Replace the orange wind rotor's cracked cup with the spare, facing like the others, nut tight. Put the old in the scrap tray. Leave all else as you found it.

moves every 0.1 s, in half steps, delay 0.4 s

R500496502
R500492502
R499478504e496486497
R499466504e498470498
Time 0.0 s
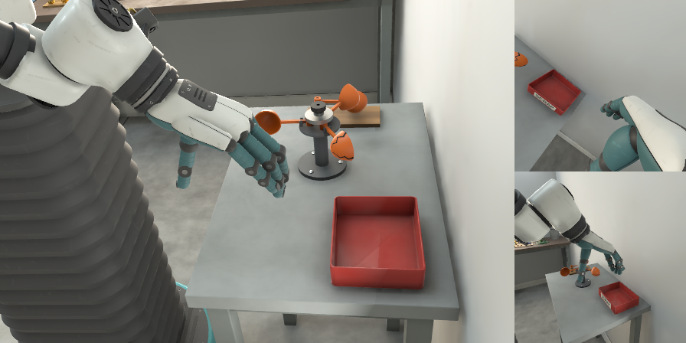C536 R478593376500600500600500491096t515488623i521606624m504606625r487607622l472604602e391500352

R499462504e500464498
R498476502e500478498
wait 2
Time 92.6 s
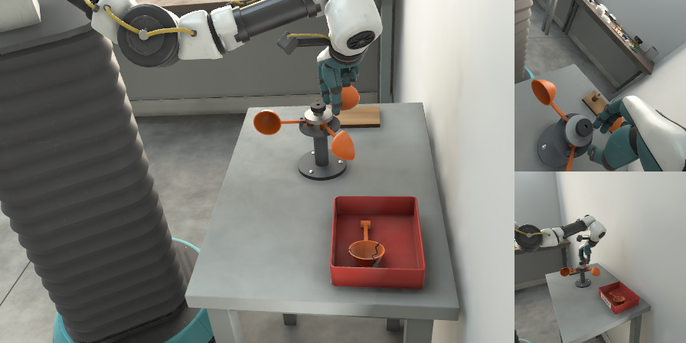C536 R517624471500600500486500599025t515525625i523565625m506567625r490540566l479539559e444576453

hold
R498498502t500506500i500494500m500495500
R498498500500502500500
Rt500501500i500493500m500495500
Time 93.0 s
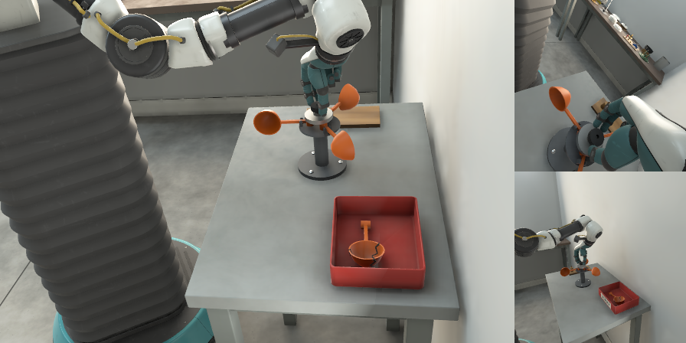C536 R511624469500600500478500597028t514525625i524568626m506568625r490540566l479539559e441578449

R496498499500504500500i500498499m500495500
R496498499500508500500t500502499i500497499m501500500
R498496500500514500500t501513497i499493498m500497498r500500499l500500499
R498496500500528500500t503522493i498489497m500492496r500500497l500500497
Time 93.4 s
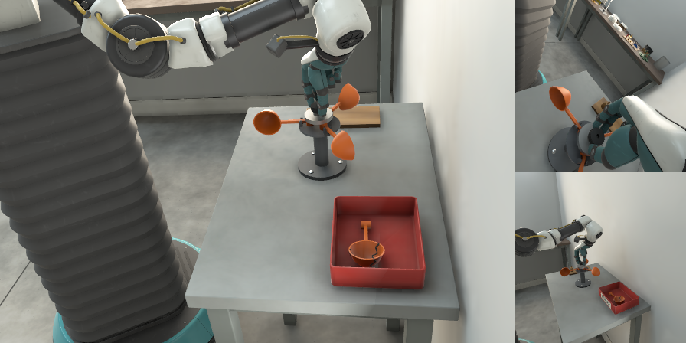C536 R511624469500600500478500598022t515527625i524564626m506565625r490540566l479539559e441578449

R498496500500544498500t503524492i498487496m499490495
R496496499500560498500t504520494i498488496m499491496r500500497l501500497
R496496501500570500500t505522493i498487496m499490496r500500497l501501498
R498496502500574500500t506524492i497486495m500489495l501501498
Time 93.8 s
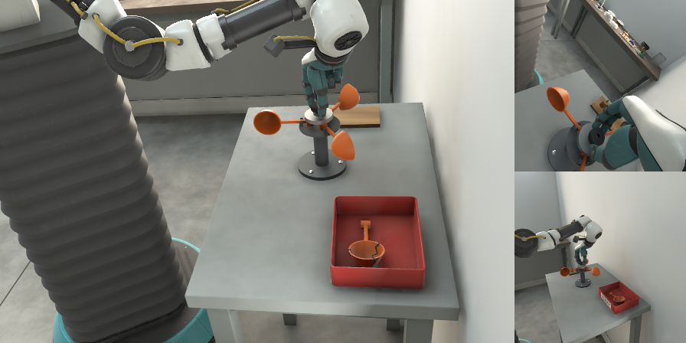C536 R511624469500600500484500599021t514527624i524563626m506563625r490540566l479539559e439578448

R498496502500574500500t507526491i497486495m500488495r500500497l500500498
R498496502500574498500t508526491l500500498
R498496502500572498500r500501497l500500498
R498496502500574500500
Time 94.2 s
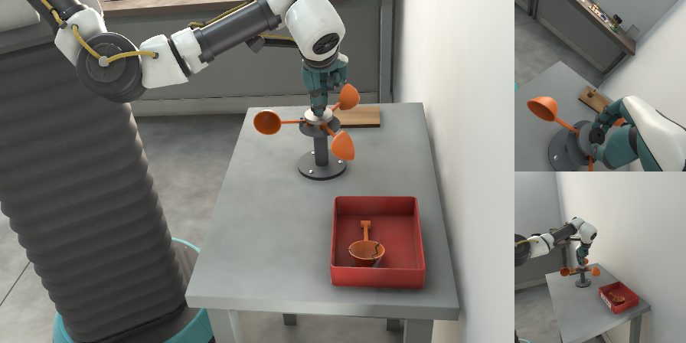C536 R511624469500600500523500597018t512529624i524563626m506563625r490540562l479540556e429581438

R500496502500574500500t511526491r500501498l500501498
R500496502498574500500
R500496500498570500500
R500496498498554500500t511526491m499485494r500501499l500501499
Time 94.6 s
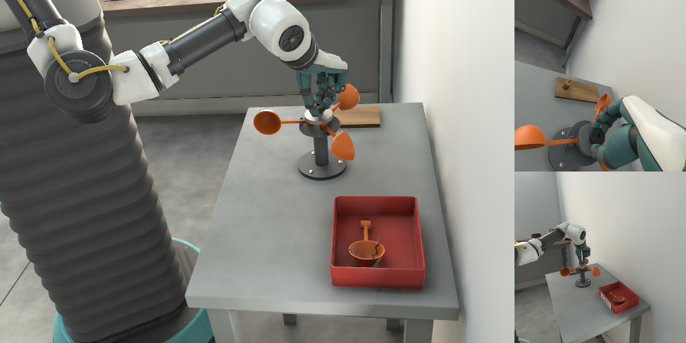C536 R510624469500600500569500573018t510530624i524562626m506563625r490540559l479540553e418584431

R501496496498538500500
R501496496498528500500
R498496500500500500500t512526490m499484493r499501500
hold
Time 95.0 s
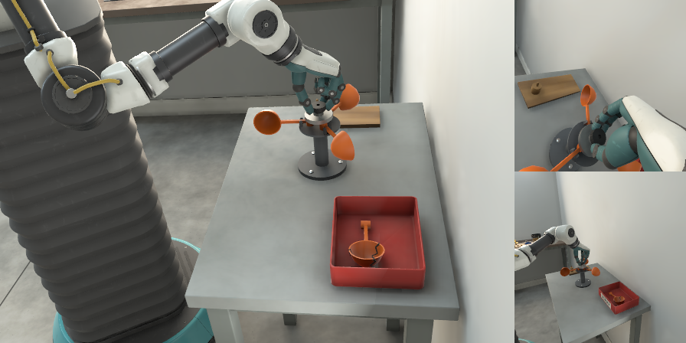C536 R510624469500600500595500530018t511530624i524561625m507565625r490541557l478541551e412592439

Rt514526490
hold
hold
Rt512524491m499485493
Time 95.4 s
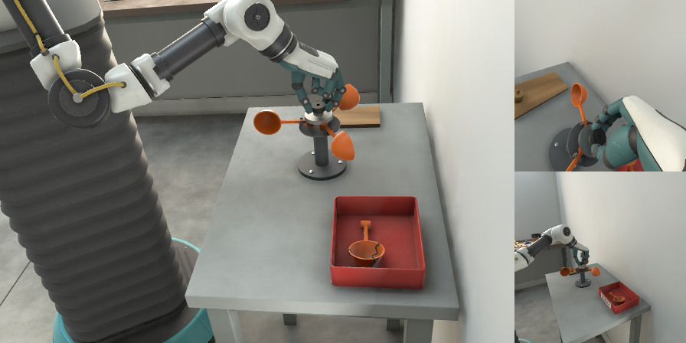C536 R510624469501600500599499514017t511530624i524560625m507565625r490542556l478542551e411595443

R500496502500496500500t506512497i498494498m499492497
R498496502500490500500t499500500i500501500m500500501
R498496500500486500500t500498500i500503500m500502500
R498494500500486500500t500496500i500505500m501504500
R498488502t501489500i500513500m500511499r500499502l500499502
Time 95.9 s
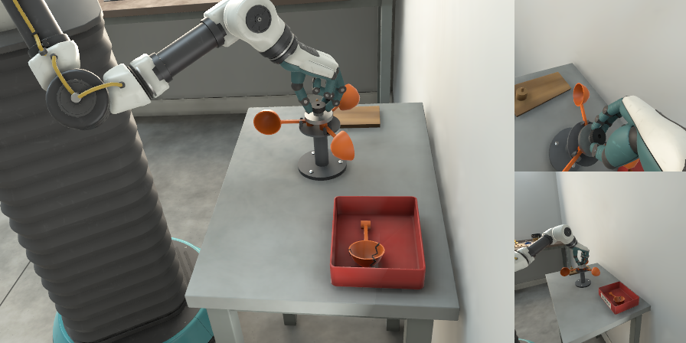C536 R510624469500600500599499517018t513530624i525561625m507565625r490543556l478542550e411594442

R498478502t502479500i501526499m500523499r501497504l500499503
R497466504t502473500i499530500m500527500r500498506l501498506
R495456503i499520500m500518500r500499503l501499503
R479444505i499508500r500500502
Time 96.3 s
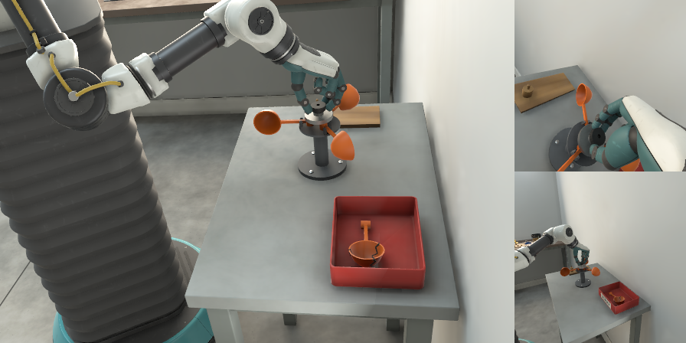C536 R510624469500600500597499526024t512527624i525564625m507567626r490543556l478542550e412593440

R463436506t501497500r500500502l500500502
R448434507498502500500
R444438509r500500502
R448450509500502502500r500500502l500500502
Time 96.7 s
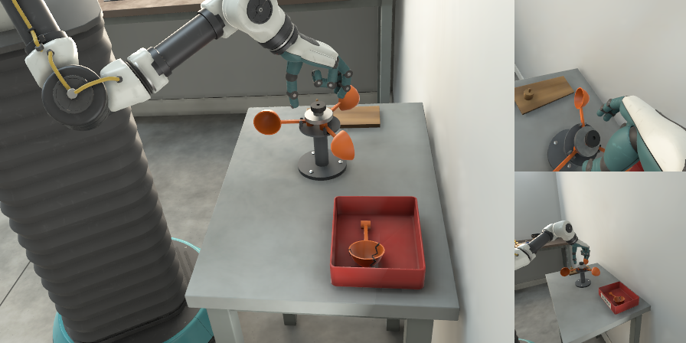C536 R510618469501600501596499527079t514501625i524595626m507595626r490540562l478540556e413591437

R456462509r500500502
R468478507r500500502
R481492507
R491498507l501499501
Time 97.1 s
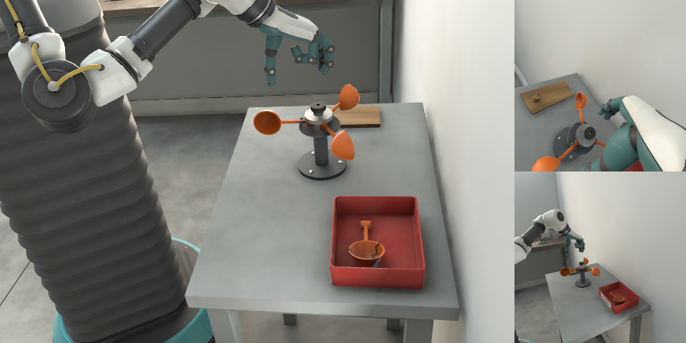C536 R501605470501600500597499526084t515497625i524596626m507596626r490540564l478540557e411584426

hold
hold
hold
hold
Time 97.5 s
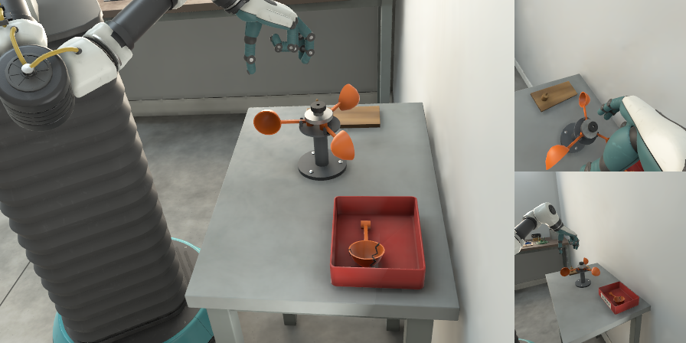C536 R493601471500600500597500525084t515497625i524596626m507596626r490540566l478540559e409575417

hold
R503500505
hold
hold
hold
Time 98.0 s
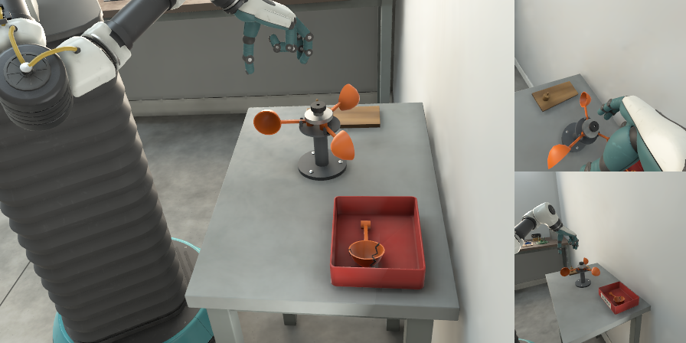C536 R493601471500600500597500525084t515497625i524596626m507596626r490540566l479539560e409575416

hold
hold
hold
hold
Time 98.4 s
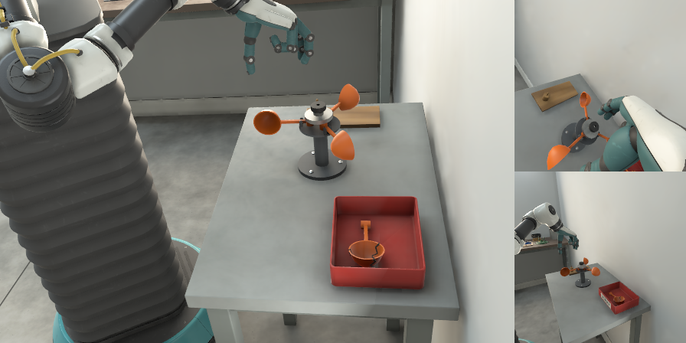C536 R493601471500600500597500525084t515497625i524596626m507596626r490540566l479539560e409576417

hold
hold
hold
hold
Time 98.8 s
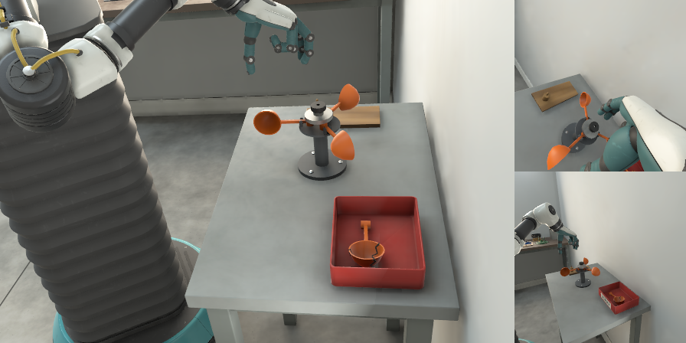C536 R493601471500600500597500525084t515497625i524596626m507596626r490540566l479539560e409576417

hold
hold
hold
hold
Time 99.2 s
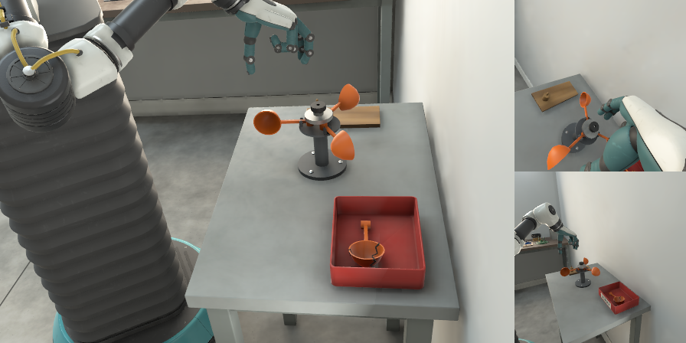C536 R493601471500600500597500525084t515497625i524596626m507596626r490540566l479539560e409576417

done
